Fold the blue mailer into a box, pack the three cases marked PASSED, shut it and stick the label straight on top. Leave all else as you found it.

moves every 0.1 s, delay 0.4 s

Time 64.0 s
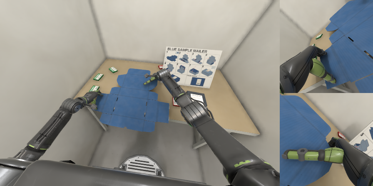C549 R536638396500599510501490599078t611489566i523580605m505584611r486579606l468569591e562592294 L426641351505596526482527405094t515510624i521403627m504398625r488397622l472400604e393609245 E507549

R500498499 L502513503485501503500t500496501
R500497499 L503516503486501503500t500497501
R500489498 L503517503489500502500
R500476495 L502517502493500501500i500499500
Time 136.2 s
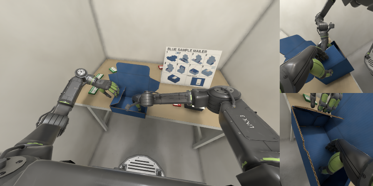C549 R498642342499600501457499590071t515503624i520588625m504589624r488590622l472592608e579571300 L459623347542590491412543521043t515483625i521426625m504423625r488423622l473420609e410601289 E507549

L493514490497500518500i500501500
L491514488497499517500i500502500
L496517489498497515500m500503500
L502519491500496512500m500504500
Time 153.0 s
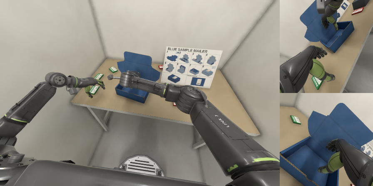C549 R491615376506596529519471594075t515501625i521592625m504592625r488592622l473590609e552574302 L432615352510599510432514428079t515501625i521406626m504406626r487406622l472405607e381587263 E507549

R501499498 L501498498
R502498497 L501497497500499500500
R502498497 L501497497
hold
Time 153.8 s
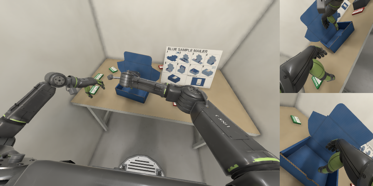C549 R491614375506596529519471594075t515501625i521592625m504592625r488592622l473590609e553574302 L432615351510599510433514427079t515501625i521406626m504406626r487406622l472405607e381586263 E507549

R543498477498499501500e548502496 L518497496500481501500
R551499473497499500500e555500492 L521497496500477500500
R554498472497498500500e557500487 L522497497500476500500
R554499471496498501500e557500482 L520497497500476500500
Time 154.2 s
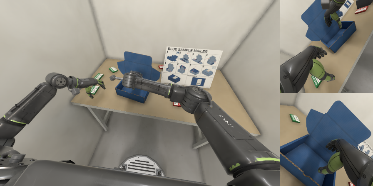C549 R499614371505596527518472594079t515500624i521593625m504594625r488594622l473592608e563575301 L434615351508599511441514420079t515501625i521406626m504406626r487406622l472405607e381586262 E507549

R555499471496499501500e554498478 L517497498500479500500
R555499471496499500500e553497473 L513498498500484500500
R554498471496499500500e551495469 L509497498501490500500
R554499470496499500500e550493464 L505498498500495500500
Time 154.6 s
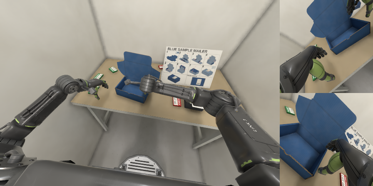C549 R520614359503597524516476596079t515500624i521594625m504594625r488594622l473592608e587575296 L442614350504599513471514405079t515501625i521406626m504406626r487406622l472405607e386593266 E507549

R554499471497498500500e548491459 L502499499
R552498473497498500500e543489457
R547499475496499501500e535490458
R535499481e525489467
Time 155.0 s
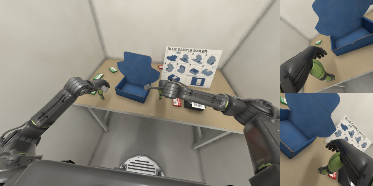C549 R543614347503598519514481597079t515500624i521594625m504594625r488594622l473592608e609573282 L446614349502599514488514402079t515501625i521406626m504406626r487406622l472405607e391598269 E507549

R522499488e515492478
R510499494499499500500e507497489
R503499498
hold
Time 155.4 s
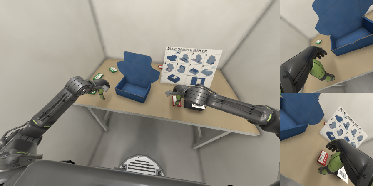C549 R561614337501599515513485598079t515500624i521594625m504594625r488594622l473592608e622570268 L446614350502599514488514402079t515501625i521406626m504406626r487406622l472405607e391598270 E507549

hold
hold
hold
L499499499
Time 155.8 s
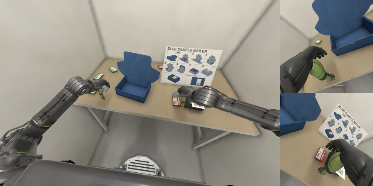C549 R565614335501599514512486598079t515500624i521594625m504594625r488594622l473592608e626568262 L446614350502599513488514402079t515501625i521406626m504406626r487406622l472405607e391598270 E507549

R499500499
hold
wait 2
B503500501
B510500504
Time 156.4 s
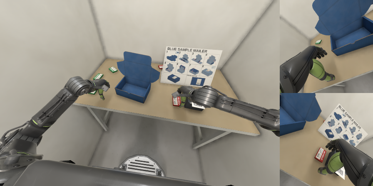C549 R565614335501599514512486598079t515500624i521594625m504594625r488594622l473592608e626568262 L446614350502599514488514402079t515501625i521406626m504406626r487406622l472405607e391598270 E507549

B522499508
B533499512
B542499515
B549499517
B553498519
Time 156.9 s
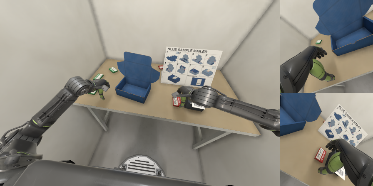C549 R565613336501599514512486598079t515500624i521594625m504594625r488594622l473592608e626568266 L446613350502599514488514402079t515501625i521406626m504406626r487406622l472405607e391598273 E507549

B555498520
B553499520
B549499518
B543499515
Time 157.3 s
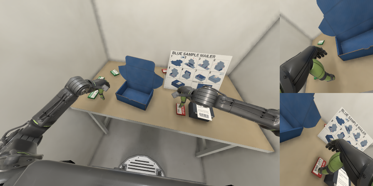C549 R564614335501599514512486598079t515500624i521594625m504594625r488594622l473592608e626568266 L446614350502599514488514402079t515501625i521406626m504406626r487406622l472405607e391598272 E507549

L499498497501500500500 B535499512
B524500509
B513500505
hold
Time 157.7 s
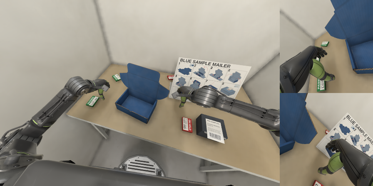C549 R564614335501599514512486598079t515500624i521594625m504594625r488594622l473592608e626568264 L446614349502599513488513402079t515501625i521406626m504406626r487406622l472405607e390598270 E507549

hold
hold
hold
hold
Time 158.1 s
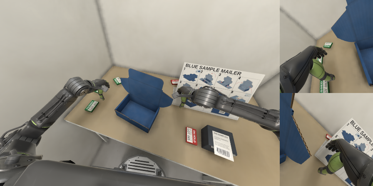C549 R564614334501599514512486598079t515500624i521594625m504594625r488594622l473592608e626568260 L446614349502599514488514402079t515501625i521406626m504406626r487406622l472405607e390598268 E507549

L500500501
hold
hold
hold
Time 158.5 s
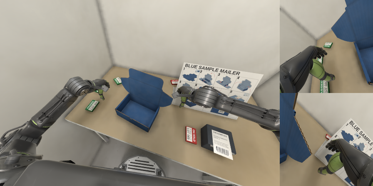C549 R565614335501599514512486598079t515500624i521594625m504594625r488594622l473592608e626568262 L446614350502599514488514402079t515501625i521406626m504406626r487406622l472405607e391598270 E507549

hold
L497501504500496500500
L493504511499490499500
L487507519498482499500
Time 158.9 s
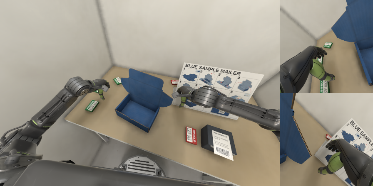C549 R565614335501599514512486598079t515500624i521594625m504594625r488594622l473592608e626568262 L446614350502599514488514402079t515501625i521406626m504406626r487406622l472405607e390598269 E507549

L482510526497476499500
L480512530497472499500
L479512532497470498500
L478512533497469498500
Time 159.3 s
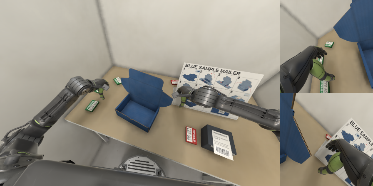C549 R565614335501599514512486598079t515500624i521594625m504594625r488594622l473592608e626568262 L444615353501599513498513401079t515501625i521406626m504406626r487406622l472405607e394600272 E507549

L477512533497470499500
L477512533497470499500
L478512533497470499500
L478512532497470499500
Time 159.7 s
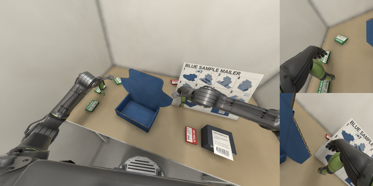C549 R565614335501599514512486598079t515500624i521594625m504594625r488594622l473592608e626568262 L434621366500600508539508408079t515501625i521406626m504406626r487406622l472405607e405603282 E507549

L480511529497473499500
L485507521498480500500
L490504513499487500500
L495501506500493500500
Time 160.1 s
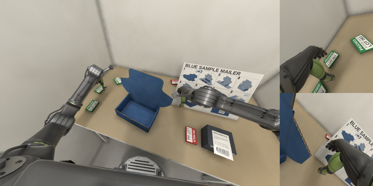C549 R565614335501599514512486598079t515500624i521594625m504594625r488594622l473592608e626568262 L425626381500600503576502434079t515501625i521406626m504406626r487406622l472405607e419600296 E507549

L498499501
hold
hold
hold
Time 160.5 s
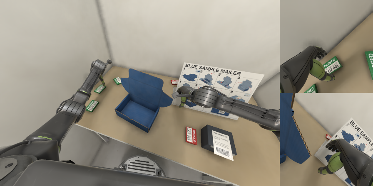C549 R564614335501599514512486598079t515500624i521594625m504594625r488594622l473592608e626568261 L419630389501600499590499457079t515501625i521406626m504406626r487406622l472405607e427594303 E507549

hold
L499499499
L499499500
hold
L500499499
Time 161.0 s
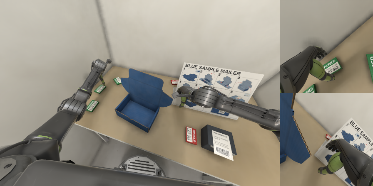C549 R565614335501599514512486598079t515500624i521594625m504594625r488594622l473592608e626568261 L419630389500600500591500458079t515501625i521406626m504406626r487406622l472405607e427594303 E507549

hold
hold
L499508498
L499517498500499500500
L499524498
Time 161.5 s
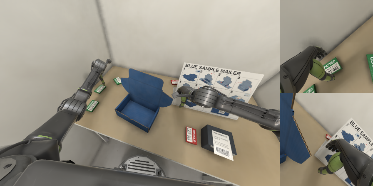C549 R565614335501599514512486598079t515500624i521594625m504594625r488594622l473592608e626568261 L418630389500600500591500458079t515501625i521406626m504406626r487406622l472405607e427594303 E507549

L499523498501499500500
L500519498
L500511499
L500504499
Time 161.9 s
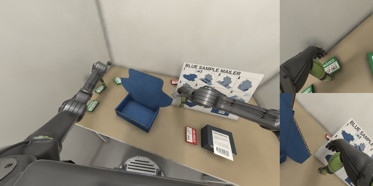C549 R565614335501599514512486598079t515500624i521594625m504594625r488594622l473592608e626568261 L418636389500600500591500458079t515501625i521406626m504406626r487406622l472405607e428596302 E507549

hold
hold
hold
Lt500489500i500510500m500512500r500512500l500511502
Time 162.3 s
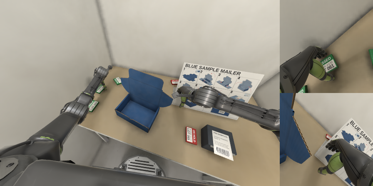C549 R564614335501599514512486598079t515500624i521594625m504594625r488594622l473592608e626568262 L418642389500600500591500459079t515501625i521406626m504407625r487406622l472405607e428597302 E507549

hold
Lt500489500i500510500m500512500r500512500l500511501
Lt500490500i500510500m500512500r500510500l500506500
Lt500501500i500502500m500504500r500503500l500502500
Lt500497500m500499500
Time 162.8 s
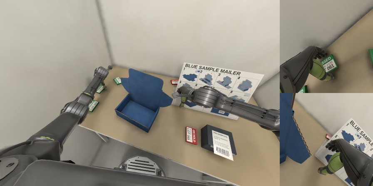C549 R565614335501599514512486598079t515500624i521594625m504594625r488594622l473592608e626568262 L418642389500600500591500459065t515493625i521414626m504413625r487415622l472414609e428597302 E507549

Lt500491499i500501499m500498499
Lt500486499i500504500m500500499r501502500
hold
L500499499t500486498i500510499m500507499l500504500
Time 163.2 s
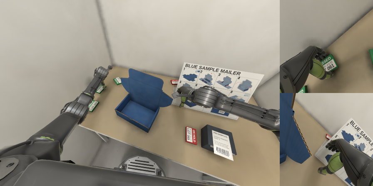C549 R565614335501599514512486598079t515500624i521594625m504594625r488594622l473592608e626568262 L418642389500600500591500459056t515491625i521419626m504419625r487421622l472419609e428597302 E507549

L500495499
L500488498l500504500
L504479494500503500500m501505500e490498498
L511471485500509500500e484504491
L520468474500515500500e480512483
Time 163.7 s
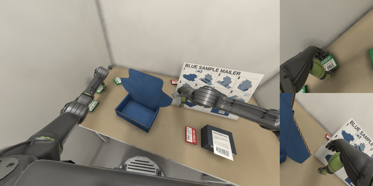C549 R564614335501599514512486598079t515500624i521594625m504594625r488594622l473592608e626568262 L418642389500600500591500459053t516487624i521418626m504419625r488419622l472420609e428597302 E507549

L528471464500521500500e478516477
L534474457500525500500e478515475
L537475454500527499500e480511476
L539476454499528499500e482508480
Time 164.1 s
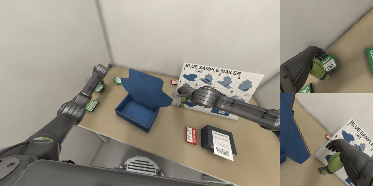C549 R564614334501599514512486598079t515500624i521594625m504594625r488594622l473592608e626568261 L421633384500600500587500451053t516488624i521420625m504420625r488420622l472423609e422600297 E507549

L539477454499528500500e486505485
L540478455499528500500e490503489
L540482460500529499500
L542487466500530499500
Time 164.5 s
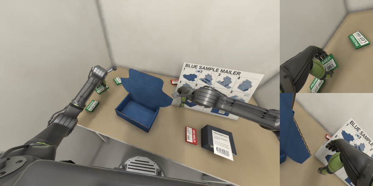C549 R565614335501599514512486598079t515500624i521594625m504594625r488594622l473592608e626568262 L437623367500600501564501423053t516488624i521420625m504420625r488420622l472423609e413605287 E507549

L543493472499530500500
L545496476500531500500
L545497478500531499500
L544498478500530499500
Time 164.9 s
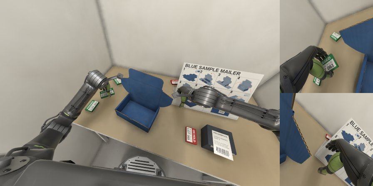C549 R565614335501599514512486598079t515500624i521594625m504594625r488594622l473592608e626568262 L452615351500600501531501405053t516488624i521420625m504420625r488420622l472423609e410606283 E507549

L542498479500528499500
L535498482500524499500
L525498487500518500500
L515498492500511500500
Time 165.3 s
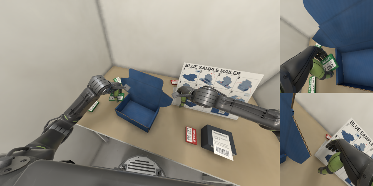C549 R565614335501599514512486598079t515500624i521594625m504594625r488594622l473592608e626568262 L473614339500600500481500402053t516488624i521420625m504420625r488420622l472423609e413608284 E507549

hold
hold
hold
hold
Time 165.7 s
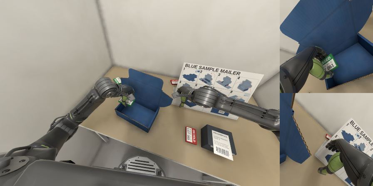C549 R564614335501599514512486598079t515500624i521594625m504594625r488594622l473592608e626568262 L486614332499600500451500413053t516488624i521420625m504420625r488420622l472423609e417608287 E507549

L500507499
L501517499
L502530499
L502538499
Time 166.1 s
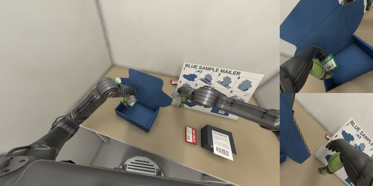C549 R564614335501599514512486598079t515500624i521594625m504594625r488594622l473592608e626568262 L487614332500600500449500414053t516488624i521420625m504420625r488420622l472423609e417608287 E507549

L501541499
L500539499
L499530499
L499521499
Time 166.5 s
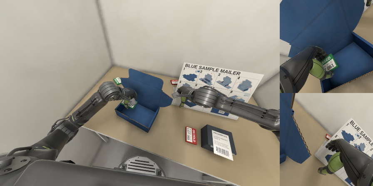C549 R564614335501599514512486598079t515500624i521594625m504594625r488594622l473592608e626568262 L488624332500600500449499414053t516488624i521420625m504420625r488420622l472423609e415612280 E507549

L500512499
L500506499
L500502499
hold
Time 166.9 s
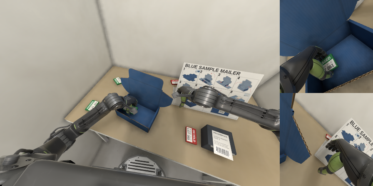C549 R565614335501599514512486598079t515500624i521594625m504594625r488594622l473592608e626568262 L488638332499600500449499414053t516488624i521420625m504420625r488420622l472423609e414615275 E507549

hold
Lt500488499i500505500m500503499r499502499
Lt500496500i500502500m500501500r500501500
Lt500501500i500499500m500499500r500499500l500499500
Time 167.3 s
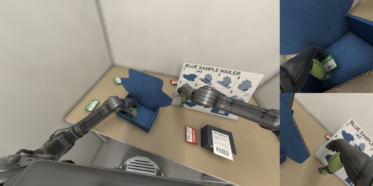C549 R565614335501599514512486598079t515500624i521594625m504594625r488594622l473592608e626568262 L488642332499600500449500414053t516488624i521420625m504420625r488420622l472423609e414616273 E507549

Lt500503500i500497500m500497500r501497500l500496500
Lt500505500i500495500m500495500r500494500l500494500
Lt499513500i500487500m500487500r500486500l501485498
Lt499510500i500490500m500489500
Lr500492500l501491499
Lt500501500m500498500
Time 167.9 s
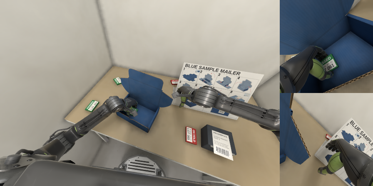C549 R564614335501599514512486598079t515500624i521594625m504594625r488594622l473592608e626568262 L488642332500600500449500414058t516490624i521417625m504418625r488418622l472420609e414616273 E507549

hold
Ll499498499
L499497499
L499493499
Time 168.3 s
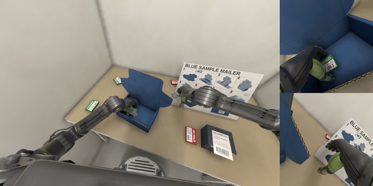C549 R564614335501599514512486598079t515500624i521594625m504594625r488594622l473592608e626568262 L488642332500600500449500414079t515501624i522407625m504406625r488406622l473406607e414616273 E507549

L499483499
L498471498
L495460498500498499500
L491455498500495500500
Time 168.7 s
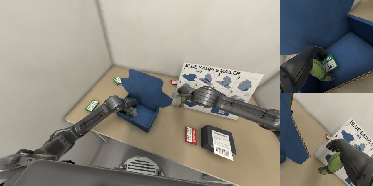C549 R564614335501599514512486598079t515500624i521594625m504594625r488594622l473592608e626568262 L488641332500600500449500414079t515501625i522407625m504406625r488405622l472405607e414616273 E507549

L482462500500489500500
L474473503500482500500
L465484506499476500500
L460490508499472500500
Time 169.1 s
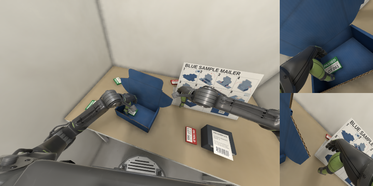C549 R564614335501599514512486598079t515500624i521594625m504594625r488594622l473592608e626568262 L486626332500600500452500412079t515501625i522406625m504406625r488405622l472404606e414612279 E507549

L459494508500471501500e490496497
L459495508500471501500
L458495509499471500500
L459498508499471500500
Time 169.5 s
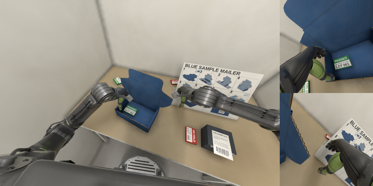C549 R564614335501599514512486598079t515500624i521594625m504594625r488594622l473592608e626568262 L472617334501600500484500401079t515501625i522406625m504406625r488405622l472404606e412610280 E507549

L459503508500470501500
L459508508500470501500
L459513509500471501500e487492497
L459517509499471501500e478483499
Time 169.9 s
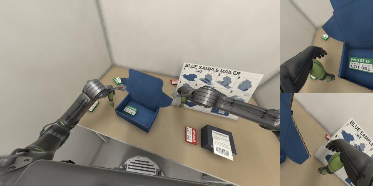C549 R565614335501599514512486598079t515500624i521594625m504594625r488594622l473592608e626568262 L455616338501600500527499404079t515501625i522406625m504406625r488405622l472404606e408609278 E507549

L459517509500471501500e477479502
L460517508500472500500e480480502
L462516508500473500500e485483504
L465514507500474500500e491486505
